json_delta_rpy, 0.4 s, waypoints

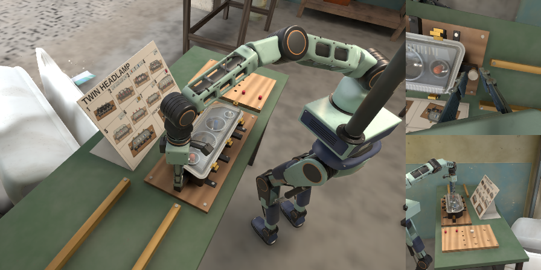R 94 674 79, 1 0 -100, -85 52 -1, 36. Base. Camera -310 866 765, 56 -37 -74, -49 -87 6

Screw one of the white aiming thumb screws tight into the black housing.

{"arm": {"position": {"x": -0.1, "y": 0.4, "z": -0.1}, "rotation": {"roll": 0.0, "pitch": 0.0, "yaw": 19.9}}}
